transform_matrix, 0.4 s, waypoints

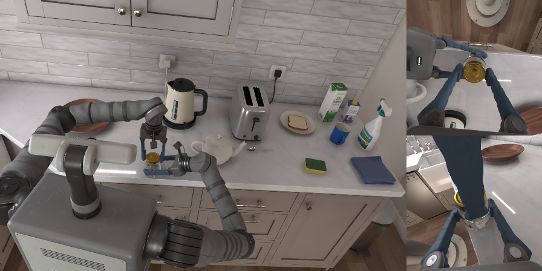R 505 -13 43, 7 90 -43, 100 -8 0, 66. L 503 -18 100, 0 0 -100, -14 99 0, 57. Camera -408 -293 1085, 75 7 -66, 20 -97 12
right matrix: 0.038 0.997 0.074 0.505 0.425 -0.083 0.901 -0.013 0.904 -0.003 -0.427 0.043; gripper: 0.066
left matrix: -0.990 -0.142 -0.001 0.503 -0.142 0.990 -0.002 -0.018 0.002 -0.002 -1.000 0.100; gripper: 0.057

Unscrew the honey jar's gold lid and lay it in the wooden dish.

right matrix: 0.052 0.993 0.102 0.506 0.424 -0.115 0.898 -0.013 0.904 -0.003 -0.428 0.044; gripper: 0.050
left matrix: -0.588 -0.809 0.000 0.504 -0.809 0.588 -0.003 -0.018 0.002 -0.001 -1.000 0.102; gripper: 0.040
